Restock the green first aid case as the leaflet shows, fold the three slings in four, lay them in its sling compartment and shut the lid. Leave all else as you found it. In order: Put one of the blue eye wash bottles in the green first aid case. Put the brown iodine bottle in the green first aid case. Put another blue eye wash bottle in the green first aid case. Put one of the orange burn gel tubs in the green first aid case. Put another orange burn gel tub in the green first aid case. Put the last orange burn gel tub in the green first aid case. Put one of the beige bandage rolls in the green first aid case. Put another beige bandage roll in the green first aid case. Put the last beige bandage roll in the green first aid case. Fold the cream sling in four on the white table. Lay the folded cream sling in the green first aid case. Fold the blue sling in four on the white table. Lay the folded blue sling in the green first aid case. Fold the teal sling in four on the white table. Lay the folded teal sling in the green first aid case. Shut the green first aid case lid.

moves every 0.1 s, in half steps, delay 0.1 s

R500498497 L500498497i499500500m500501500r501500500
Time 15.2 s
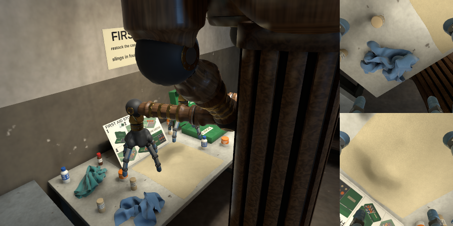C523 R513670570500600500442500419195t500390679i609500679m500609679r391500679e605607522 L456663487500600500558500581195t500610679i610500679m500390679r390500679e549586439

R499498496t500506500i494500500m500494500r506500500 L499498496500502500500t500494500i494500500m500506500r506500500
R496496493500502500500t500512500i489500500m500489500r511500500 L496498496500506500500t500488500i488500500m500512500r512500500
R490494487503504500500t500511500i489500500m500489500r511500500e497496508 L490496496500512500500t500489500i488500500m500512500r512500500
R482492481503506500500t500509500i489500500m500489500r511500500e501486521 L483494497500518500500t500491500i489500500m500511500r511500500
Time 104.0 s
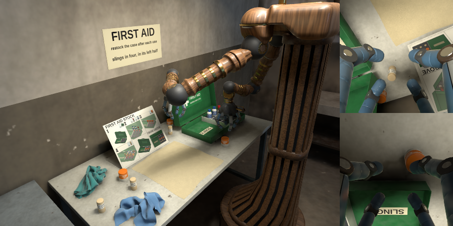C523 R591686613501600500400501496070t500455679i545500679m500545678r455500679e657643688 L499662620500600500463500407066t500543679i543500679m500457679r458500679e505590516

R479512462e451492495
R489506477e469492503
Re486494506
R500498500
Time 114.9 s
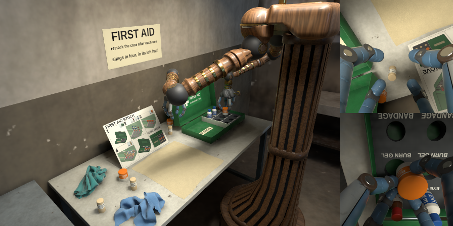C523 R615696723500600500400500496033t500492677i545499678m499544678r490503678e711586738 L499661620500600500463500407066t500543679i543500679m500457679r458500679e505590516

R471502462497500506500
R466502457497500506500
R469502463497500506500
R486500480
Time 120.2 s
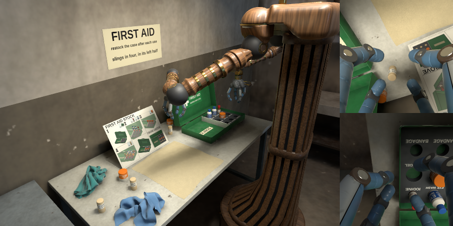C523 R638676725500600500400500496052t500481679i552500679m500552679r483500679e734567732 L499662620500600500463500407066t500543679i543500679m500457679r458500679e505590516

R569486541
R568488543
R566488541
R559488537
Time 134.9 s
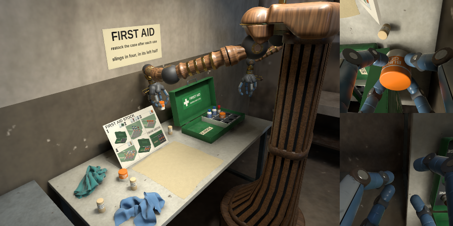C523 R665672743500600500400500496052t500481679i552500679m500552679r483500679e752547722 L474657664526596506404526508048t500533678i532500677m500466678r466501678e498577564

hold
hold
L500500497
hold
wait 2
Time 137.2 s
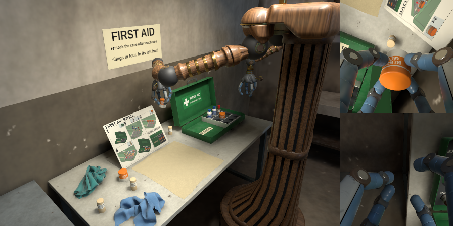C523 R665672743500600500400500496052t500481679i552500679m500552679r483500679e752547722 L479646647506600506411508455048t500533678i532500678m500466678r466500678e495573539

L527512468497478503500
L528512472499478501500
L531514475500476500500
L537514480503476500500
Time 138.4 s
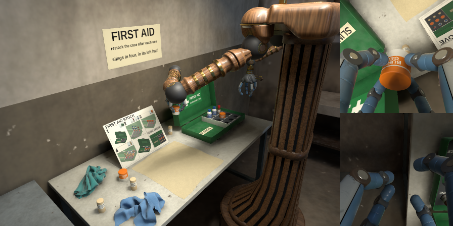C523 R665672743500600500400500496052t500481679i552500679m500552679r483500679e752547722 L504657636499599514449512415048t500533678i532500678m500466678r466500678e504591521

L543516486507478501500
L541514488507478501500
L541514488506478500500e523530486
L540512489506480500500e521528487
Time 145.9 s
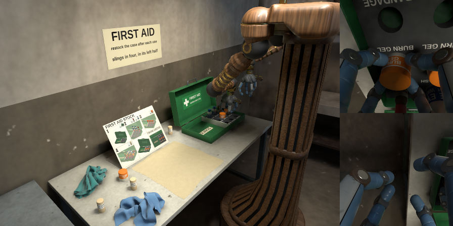C523 R665672743500600500400500496052t500481679i552500679m500552679r483500679e752547722 L616705722495598521492520402049t500534678i533500678m500465678r466500678e567619618

Lt500501500i501500500m499499500r498500500
Lt500502499i502500499m499498499r498500499
Lt500502499i502500499
Lt500502500r498500500
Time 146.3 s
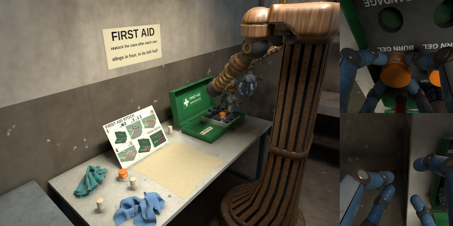C523 R665672743500600500400500496052t500481679i552500679m500552679r483500679e752547722 L616704722495598521492520402053t500536678i535500678m500463678r464500678e567619618

Lt500502500i503500500m500499500
Lt500502501i503500501m500499501r498500501
Lt500502501m500499501r498500501
Li502500501m500499501
Lt500501500
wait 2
L501472496
L501446496e484484510
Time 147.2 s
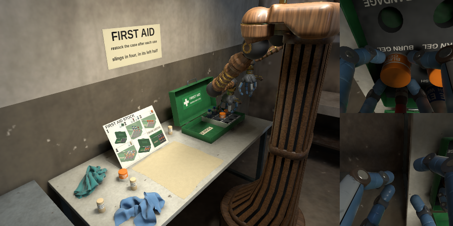C523 R665672743500600500400500496052t500481679i552500679m500552679r483500679e752547722 L616704722495598521492520402059t500540679i539500678m500461679r461500679e567619618

L500436497
L499440496
L500464494
L500488497
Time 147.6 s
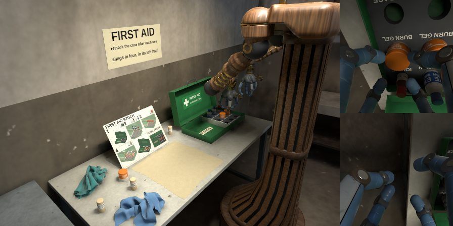C523 R665672743500600500400500496052t500481679i552500679m500552679r483500679e752547722 L616692722495598521492521403059t500540679i539500678m500461679r461500679e563616619

hold
L501498499
L501498496t500503500i503500500m500497500r496500500
L497494489499500499500t500504500i505500500m500495500r495500500
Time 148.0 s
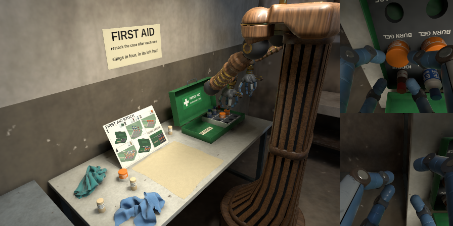C523 R665672743500600500400500496052t500481679i552500679m500552679r483500679e752547722 L616691722495598521492520402059t500540679i539500678m500461679r461500679e563616619

L492490480496498499500
L483482466493496499500
L476474450489494497500
L471468436487492496500e468504476
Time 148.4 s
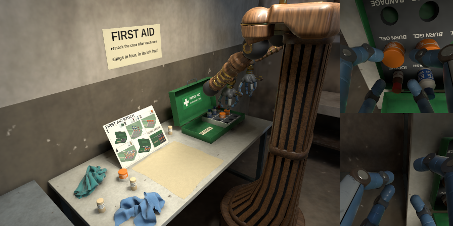C523 R665672743500600500400500496052t500481679i552500679m500552679r483500679e752547722 L614689718496598518493518402068t500543679i544500679m500456679r456500679e561617617

L467464429486492497500
L467462426483492497500
L467466426483492497500
L461472426486494497500
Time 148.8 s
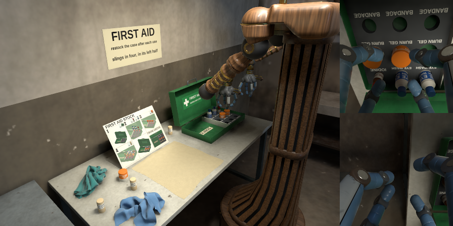C523 R665672743500600500400500496052t500481679i552500679m500552679r483500679e752547722 L608682705498599510499510400068t500544679i544500679m500456679r456500679e553619609

L455478426489496497500e466512457
L450486426e464512449
L445494428496498501500e468516442
L444498429e455502443
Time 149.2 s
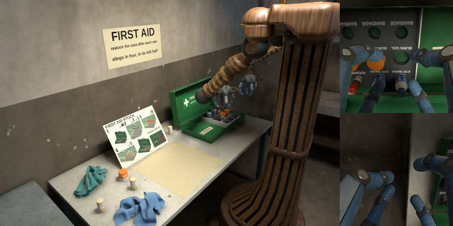C523 R665672743500600500400500496052t500481679i552500679m500552679r483500679e752547722 L598676687500600502503502400068t500544679i544500679m500456679r456500679e546623596

L442498430e440484447
L442496430e428468450
L444498429e438474443
L442498430e451484436
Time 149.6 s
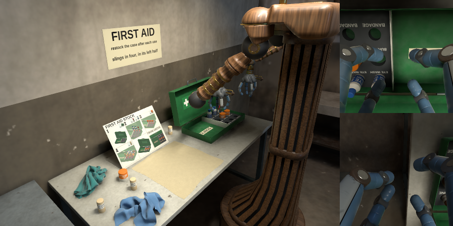C523 R665672743500600500400500496052t500481679i552500679m500552679r483500679e752547722 L586676672500600502504502400068t500544679i544500679m500456679r456500679e533622582

L442498430e444468440
L441498429e444464437
L443498427e461478429
L444498429e472488423
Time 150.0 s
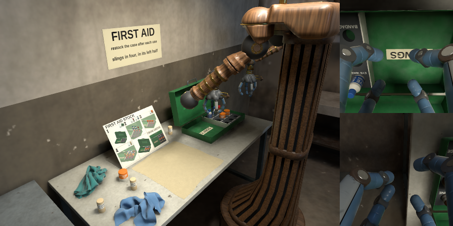C523 R665672743500600500400500496052t500481679i552500679m500552679r483500679e752547722 L573675656499600502504502400068t500544679i544500679m500456679r456500679e521616566

L442496430e475486423
L444498429e478482423
L444498429
L442498430
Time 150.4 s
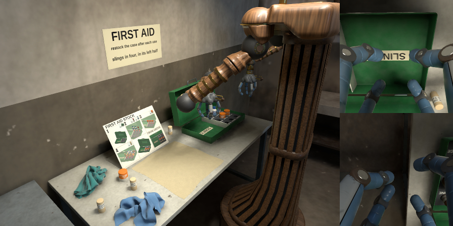C523 R665672743500600500400500496052t500481679i552500679m500552679r483500679e752547722 L561675641500600501504501400068t500544679i544500679m500456679r456500679e516613547

L444498432
L444496432
L445496430
L444496429
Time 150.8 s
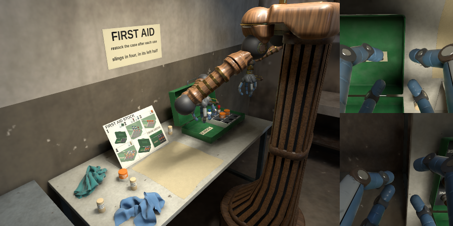C523 R665672743500600500400500496052t500481679i552500679m500552679r483500679e752547722 L549675626500600501504501400068t500544679i544500679m500456679r456500679e514608527

L444498429
L442498433
L440500436e500460432
L435502440
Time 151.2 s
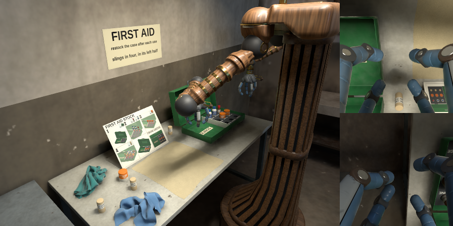C523 R665672743500600500400500496052t500481679i552500679m500552679r483500679e752547722 L536674611500600501504501400068t500544679i544500679m500456679r456500679e514601508

L430504446e516482442
L428508450e520492449
L428508453e513484459
L425508453
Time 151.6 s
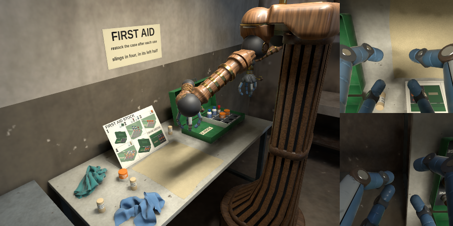C523 R665672743500600500400500496052t500481679i552500679m500552679r483500679e752547722 L523675600500600501504501400068t500544679i544500679m500456679r456500679e517596494

L425508453
L427508454
L425508453
L427506454
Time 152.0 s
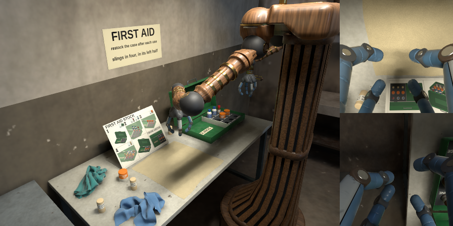C523 R665672743500600500400500496052t500481679i552500679m500552679r483500679e752547722 L504677588500600500504500400068t500544679i544500679m500456679r456500679e520591486

L427506454
L427508454
L425508453
L427508454e496480493
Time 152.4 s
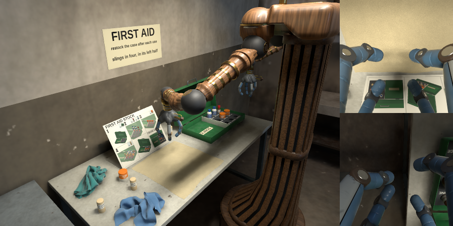C523 R665672743500600500400500496052t500481679i552500679m500552679r483500679e752547722 L490679579500600500504500400068t500544679i544500679m500456679r456500679e521587481

L427508454
L427508454
L427508454
L427506454
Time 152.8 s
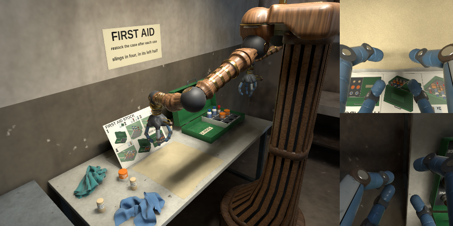C523 R665672743500600500400500496052t500481679i552500679m500552679r483500679e752547722 L471682568501600501504500400068t500544679i544500679m500456679r456500679e520584480

L430506454
L437506459e487490510
L444506466
L461502474
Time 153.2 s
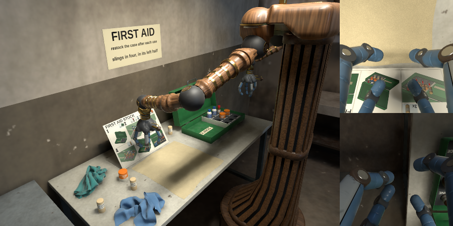C523 R665671743500600500400500496052t500481679i552500679m500552679r483500679e752547722 L457683559501600501504501400068t500544679i544500679m500456679r456500679e519582481

L479500484
L493500493
hold
hold
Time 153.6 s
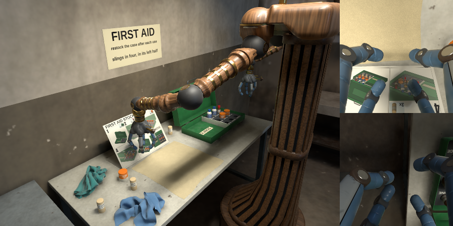C523 R665671743500600500400500496052t500481679i552500679m500552679r483500679e752547722 L449684554500600501504501400068t500544679i544500679m500456679r456500679e518582482

hold
hold
hold
L501498501
hold
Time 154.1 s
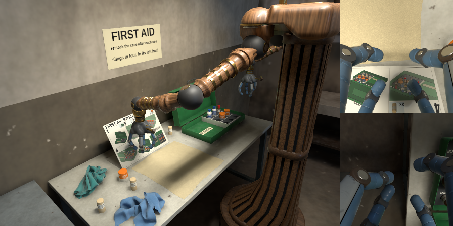C523 R665671743500600500400500496052t500481679i552500679m500552679r483500679e752547722 L449684554500600500504500400068t500544679i544500679m500456679r456500679e518582482

hold
hold
B500503500
B501513500
B503527500
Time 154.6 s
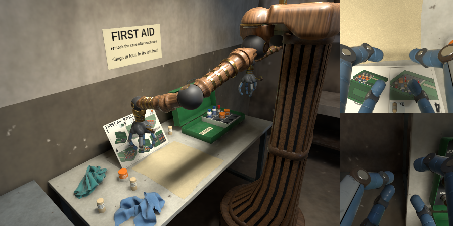C523 R665672743500600500400500496052t500481679i552500679m500552679r483500679e751547721 L449684554500600500504500400068t500544679i544500679m500456679r456500679e518582482

B504540500
B504549501
B505553501
B505553500
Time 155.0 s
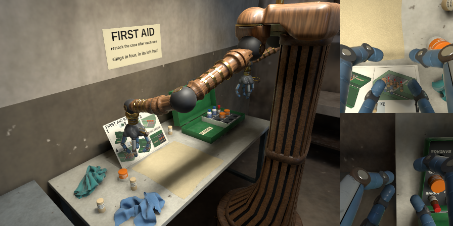C523 R654672731500600500400500496052t500481679i552500679m500552679r483500679e741547710 L438684542500600500504500400068t500544679i544500679m500456679r456500679e507582469

B504548500
B503538500
B503526500
B501513500
